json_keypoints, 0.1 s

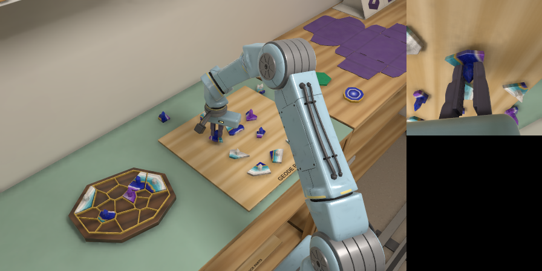R 603 -183 49, 1 1 -100, 90 44 1, 12. Base. Camera -28 478 884, 53 -51 -68, -70 -72 0
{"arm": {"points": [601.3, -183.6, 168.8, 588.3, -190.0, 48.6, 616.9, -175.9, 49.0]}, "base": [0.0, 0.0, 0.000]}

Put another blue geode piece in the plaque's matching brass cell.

{"arm": {"points": [602.6, -173.3, 199.4, 592.1, -179.4, 79.3, 615.4, -165.8, 79.6]}}
